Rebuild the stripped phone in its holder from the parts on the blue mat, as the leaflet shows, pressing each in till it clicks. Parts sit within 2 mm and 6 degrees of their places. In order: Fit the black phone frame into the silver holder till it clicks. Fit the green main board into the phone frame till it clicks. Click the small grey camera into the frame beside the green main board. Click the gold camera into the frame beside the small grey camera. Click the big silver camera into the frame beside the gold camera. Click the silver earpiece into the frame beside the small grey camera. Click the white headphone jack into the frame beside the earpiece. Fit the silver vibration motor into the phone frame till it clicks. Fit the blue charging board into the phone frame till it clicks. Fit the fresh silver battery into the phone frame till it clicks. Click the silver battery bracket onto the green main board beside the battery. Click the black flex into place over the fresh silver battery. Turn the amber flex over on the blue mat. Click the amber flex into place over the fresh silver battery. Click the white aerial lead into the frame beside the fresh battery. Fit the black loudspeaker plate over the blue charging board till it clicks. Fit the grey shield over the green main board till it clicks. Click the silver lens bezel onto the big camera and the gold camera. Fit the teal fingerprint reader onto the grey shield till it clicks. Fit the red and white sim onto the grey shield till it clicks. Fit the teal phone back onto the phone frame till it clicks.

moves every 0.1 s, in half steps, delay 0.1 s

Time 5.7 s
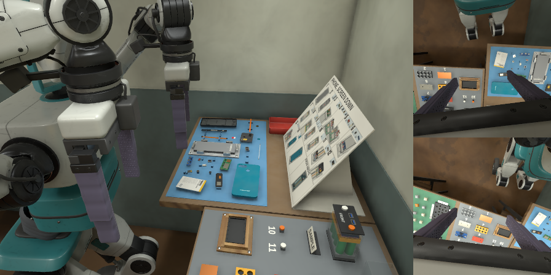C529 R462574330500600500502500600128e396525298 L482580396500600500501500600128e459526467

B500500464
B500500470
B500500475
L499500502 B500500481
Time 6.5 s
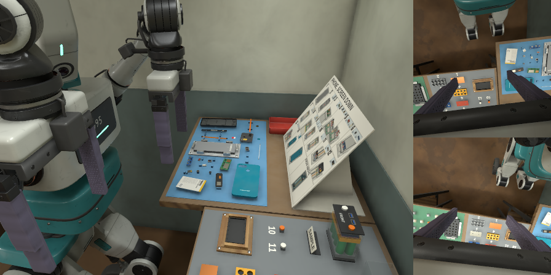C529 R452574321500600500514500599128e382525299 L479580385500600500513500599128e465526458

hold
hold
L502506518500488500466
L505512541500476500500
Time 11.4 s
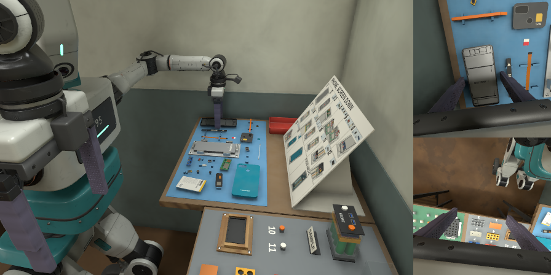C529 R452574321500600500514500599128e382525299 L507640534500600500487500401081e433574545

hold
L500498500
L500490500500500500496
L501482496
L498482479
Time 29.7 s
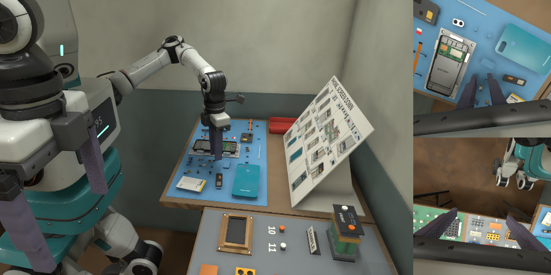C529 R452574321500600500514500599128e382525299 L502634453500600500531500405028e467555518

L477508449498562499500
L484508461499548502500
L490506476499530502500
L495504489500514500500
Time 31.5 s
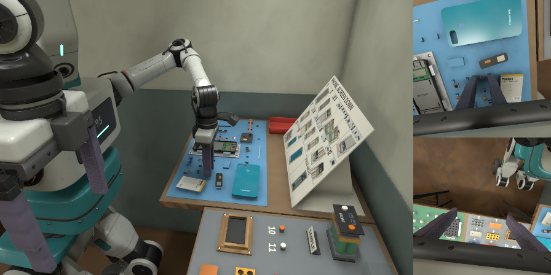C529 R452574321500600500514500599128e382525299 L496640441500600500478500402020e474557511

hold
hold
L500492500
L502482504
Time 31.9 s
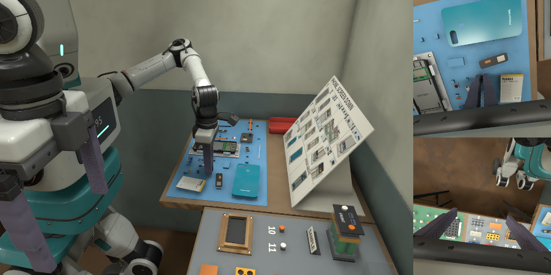C529 R452574321500600500514500599128e382525299 L496639441500600500478500402008e474556511

L512480518
L520486537500498500500
L534488562
L546486583500496500500
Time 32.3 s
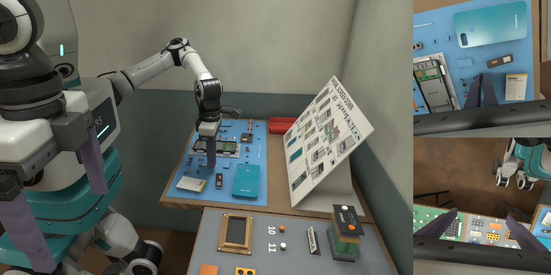C529 R452574321500600500514500599128e382525299 L500636447500600500479500402008e472556514

L552490589
L552496589500496500500e471514536
L548504584e475508529
L544508576500496500500
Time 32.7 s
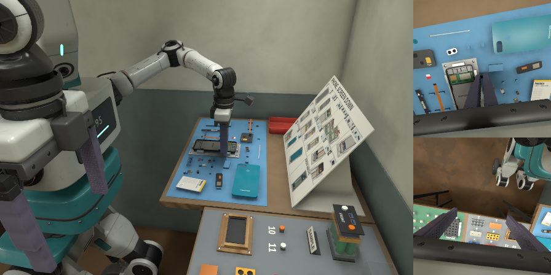C529 R452574321500600500514500599128e382525299 L513635468500600499482499402008e464560525

L532508558
L522506538
L512504518
hold
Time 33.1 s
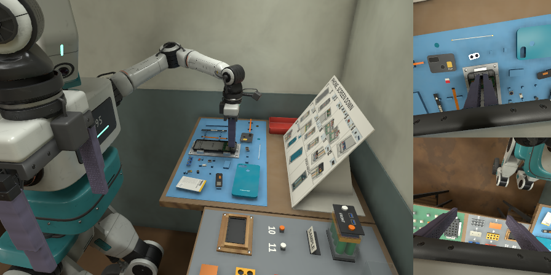C529 R452574322500600500514500599128e382525299 L518636477500600499483499401008e462562527

L500500500
L500498500501500498500
hold
L498502499
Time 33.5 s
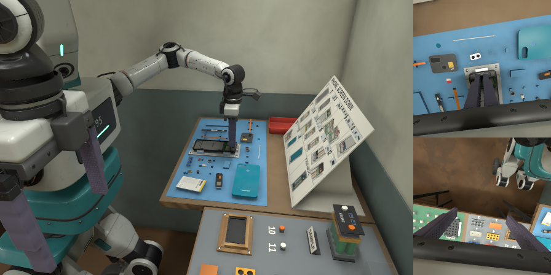C529 R452574321500600500514500599128e382525299 L518636477500600500483500401008e462562527

L498506499
L500510500500500500505
hold
hold
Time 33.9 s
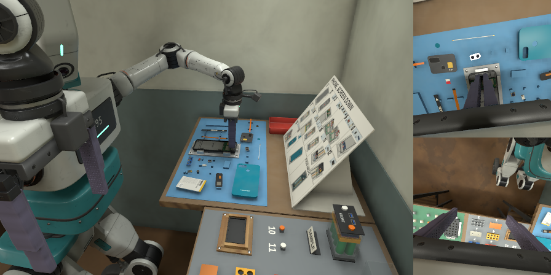C529 R452574321500600500514500599128e382525299 L518637477500600500483500401008e462562527

hold
hold
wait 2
L501496498
L501492498500500500488
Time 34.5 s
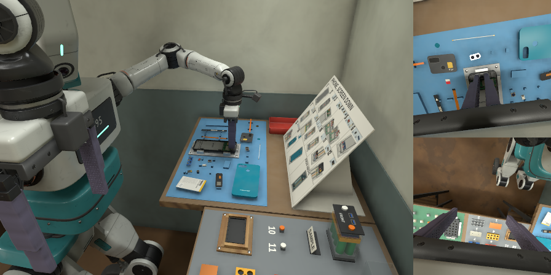C529 R452574321500600500514500599128e382525299 L518637477500600500483500401013e462562527

L501492498
hold
hold
hold
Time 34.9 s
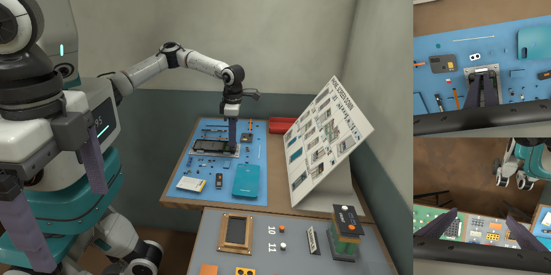C529 R452574321500600500514500599128e382525299 L519636477500600500483500401000e462562527

hold
L499502502
L500506500
L500510500
L500510500
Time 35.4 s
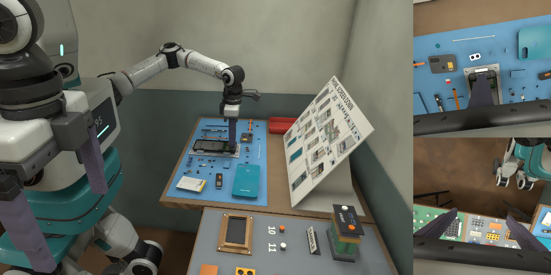C529 R452574321500600500514500599128e382525299 L518637477500600500483500401000e462562527

L500512500
hold
hold
hold
hold
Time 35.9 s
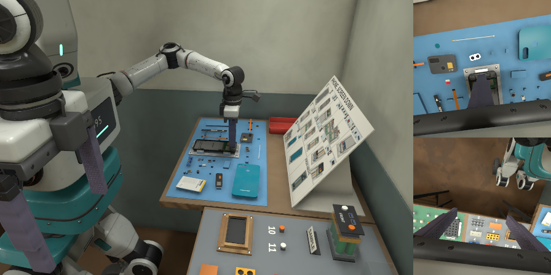C529 R452574321500600500514500599128e382525299 L519637477501600500483500401000e462563527

hold
hold
hold
hold
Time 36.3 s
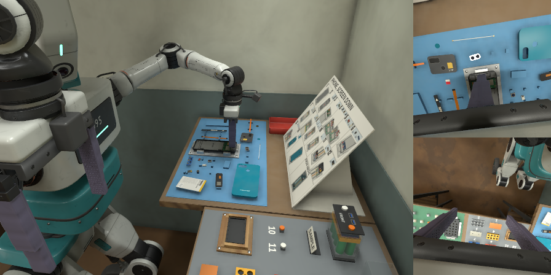C529 R452574321500600500514500599128e382525299 L519637477501600500483500401000e462563527

hold
L500498500
L500488503499502502518
L508484513500516500500
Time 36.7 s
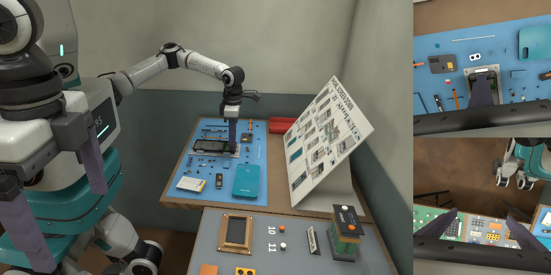C529 R452574321500600500514500599128e382525299 L519637477500600500483500402000e462563527

L516488529500534500500
L528492547500556500500
L537494561500574500500
L541494566500582500500e500500500
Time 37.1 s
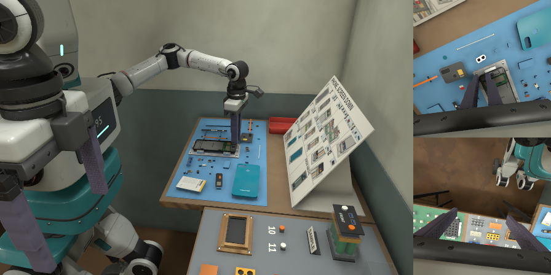C529 R452574321500600500514500599128e382525299 L525634487500600499445500416018e462564528

L540496568500584500500
L541498566501586498500
L540502568501584498500
L540504568501584498500
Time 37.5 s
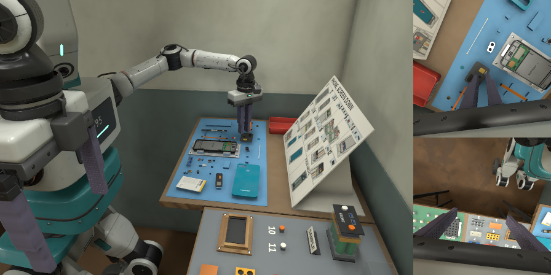C529 R452574321500600500514500599128e382525299 L533634500500600499409500458018e462564527

L541506566501584498500
L541508566503584500500
L541510566503584500500
L538512564501580498500
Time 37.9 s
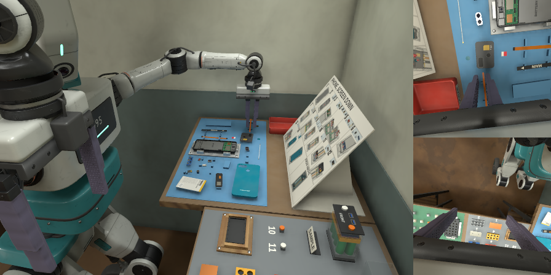C529 R452574321500600500514500599128e382525299 L542635514500600500402500520018e467567524

L534514559501572498500
L526510543501556498500
L517506527501536498500
L509504514501518498500
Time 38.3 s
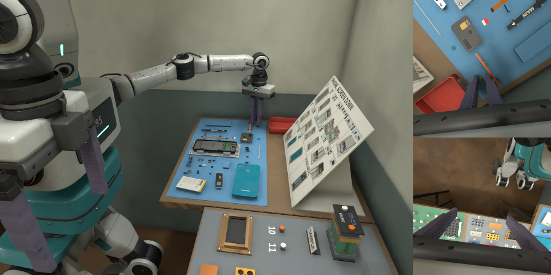C529 R452574321500600500514500599128e382525299 L549638526500600499424500565018e475571515

hold
hold
hold
L501502496502502501500
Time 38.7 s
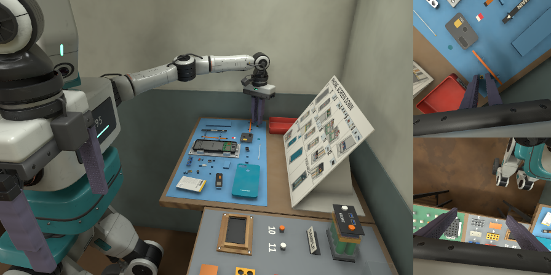C529 R452574321500600500514500599128e382525299 L549638526500600499426501567018e475572515

L501504496
L501512496
L498516499
L500516500
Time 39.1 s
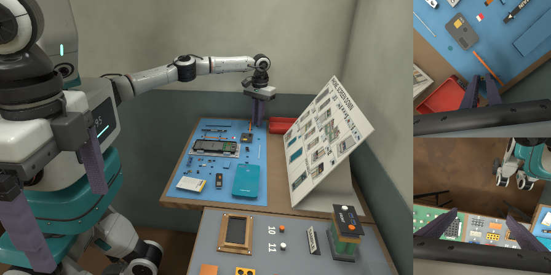C529 R452574321500600500514500599128e382525299 L549640526500600500426500568018e475572514

L500512500
hold
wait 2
L502500501500500500491
hold
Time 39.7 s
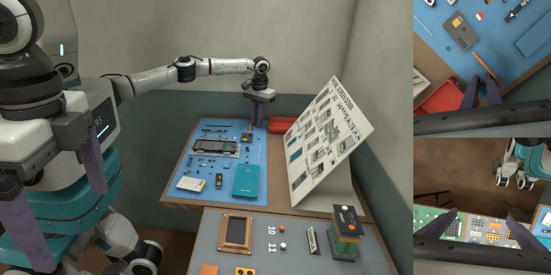C529 R452574321500600500514500599128e382525299 L549642526500600500426500568018e475573515

hold
hold
hold
hold
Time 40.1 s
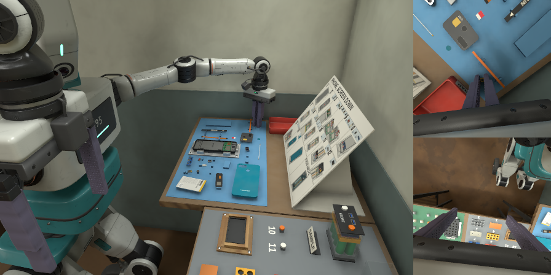C529 R452574321500600500514500599128e382525299 L549642526500600500426500568010e475573514

L500492500
L500480500
L494476491500498500500
L488486476500492500500
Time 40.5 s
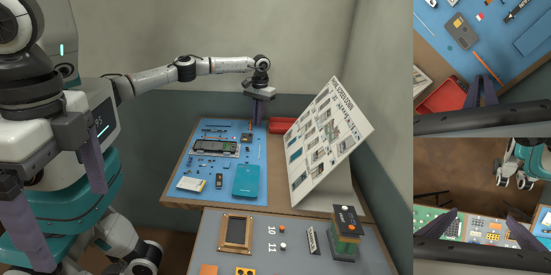C529 R452574321500600500514500599128e382525299 L549638525500600500426500567009e474572515

L475492460500486500500e466482537
L463488439500480500500e457476543
L454486427500474500500
L453488424497472500500
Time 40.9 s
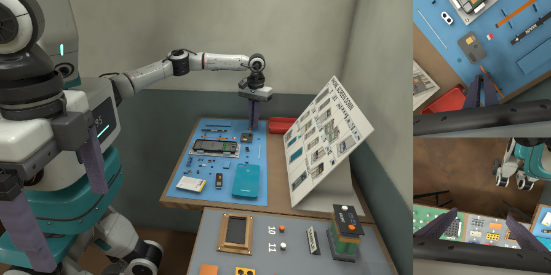C529 R452574321500600500514500599128e382525299 L541636513501600501417500556009e467567524

L455490426497474500500
L454492423499474502500
L454496423499474502500
L456500424499474502500
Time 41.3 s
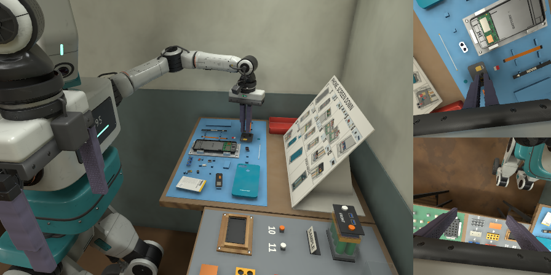C529 R452574321500600500514500599128e382525299 L532634498501600501408500540009e463566527

L457504427499474502500
L459506431499476502500e500490497
L465506443497480500500
L476504458497486500500
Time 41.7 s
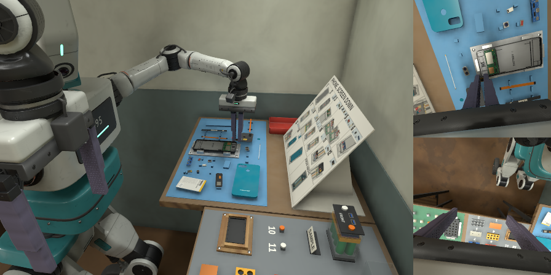C529 R452574321500600500514500599128e382525299 L522635483500600501403500522009e462565528

L488502476499492502500
L494500491
L498500499
hold
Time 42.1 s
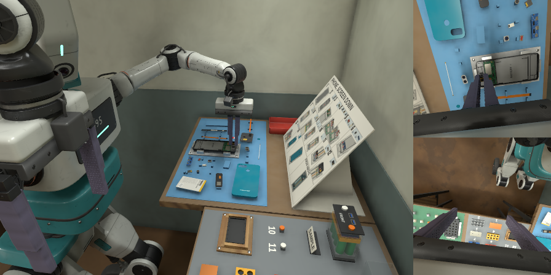C529 R452574321500600500514500599128e382525299 L520635478500600500401500517009e463564527

hold
L500506500
L500510500500498500505
L500508500
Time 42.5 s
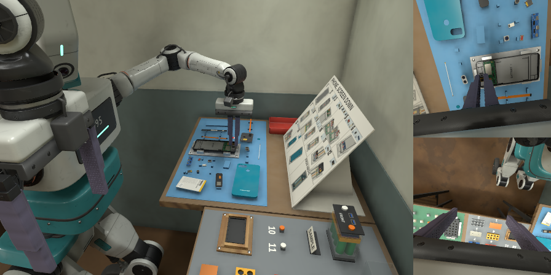C529 R452574321500600500514500599128e382525299 L520637478500600500401500517009e463565527

hold
hold
hold
hold
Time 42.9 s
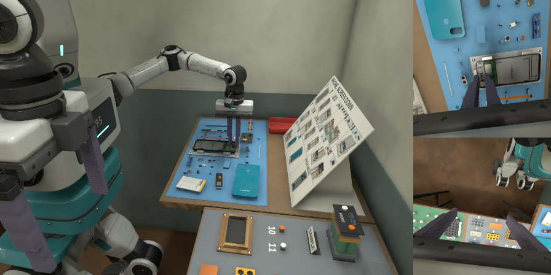C529 R452574321500600500514500599128e382525299 L520637478500600500401500516014e463565527

hold
L498496506
L496494509500502500486
hold
L499498502500500500500
hold
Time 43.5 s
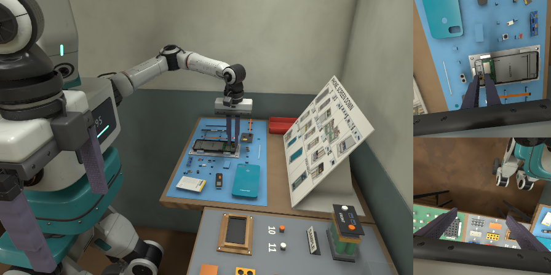C529 R452574322500600500514500599128e382525299 L519636480500600500402500517014e462565528

hold
hold
hold
L500504500
L500510500
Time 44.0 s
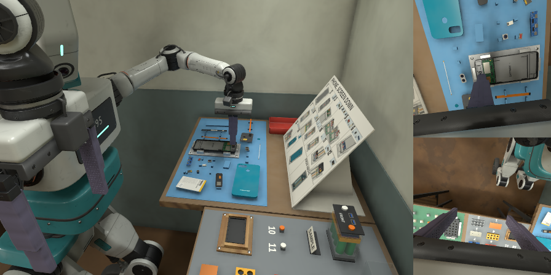C529 R452574321500600500514500599128e382525299 L519636480500600500401500517000e462565528

L500512500
L500512500
hold
hold
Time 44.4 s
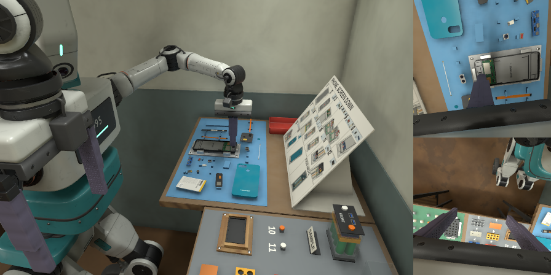C529 R452574321500600500514500599128e382525299 L519637480500600500401500517000e462565528

hold
L499500502
L498490499500502500518
L491486491500516500500
L483490483500534500500
L470496473500556500500
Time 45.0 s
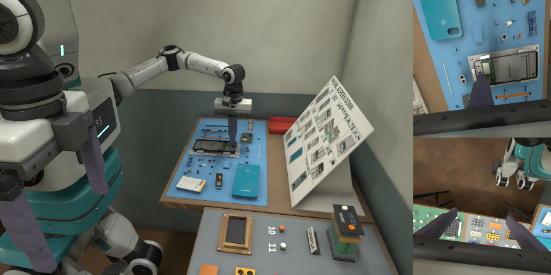C529 R452574321500600500514500599128e382525299 L518635479500600500402500522004e462565528

L461498465500572500500e496494502
L456498461500580500500e497492500
L458500460500580500500
L458504460499580502500
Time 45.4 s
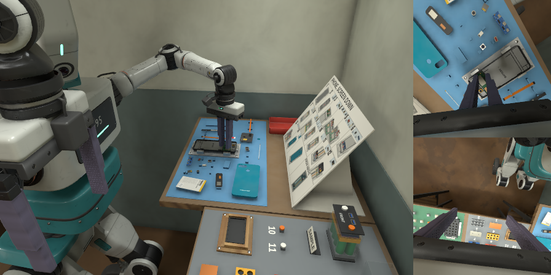C529 R452574321500600500514500599128e382525299 L509635471501600500431500573018e461564529

L456504461499580502500
L458504462500576500500
L463504466500570500500e507492490
L473508476502552501500e507494493
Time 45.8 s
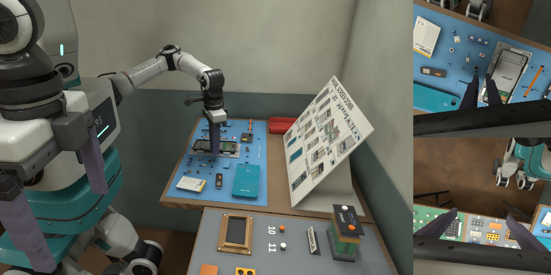C529 R452574321500600500514500599128e382525299 L501636463501600500477500597018e462565528

L482514484500532503500
L491512491499516502500
hold
hold
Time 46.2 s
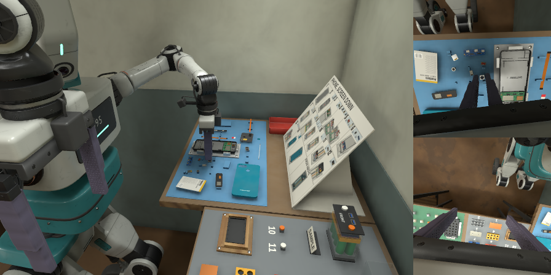C529 R452574321500600500514500599128e382525299 L496638460500600500506500600018e463565527

hold
L499510502500502500500
L497520500500504500500
L497520500
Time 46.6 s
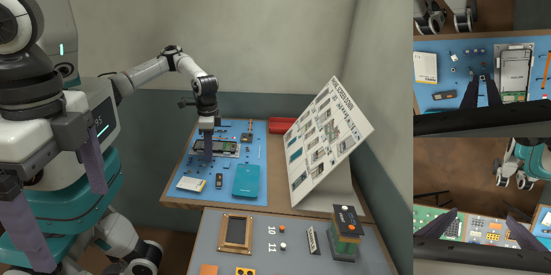C529 R452574321500600500514500599128e382525299 L496639460500600500507500600018e463565527

L500514500
hold
hold
L498500499500500500493
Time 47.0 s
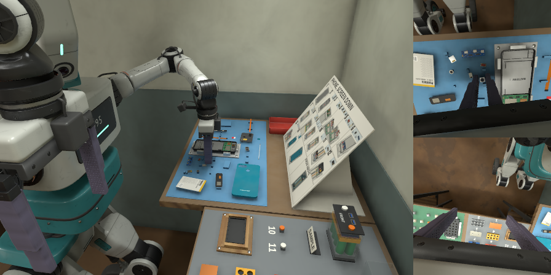C529 R452574321500600500514500599128e382525299 L496642460500600500508500600018e463566527

hold
L500500500
hold
L500498500
L500490500
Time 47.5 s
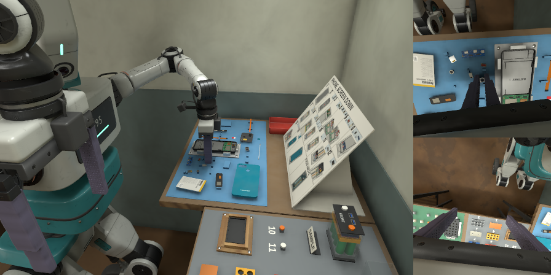C529 R452574321500600500514500599128e382525299 L496642460500600500508500600012e463566527

L502480501
L512472511500502500500
L524470525500504500500
L538482542500504500500
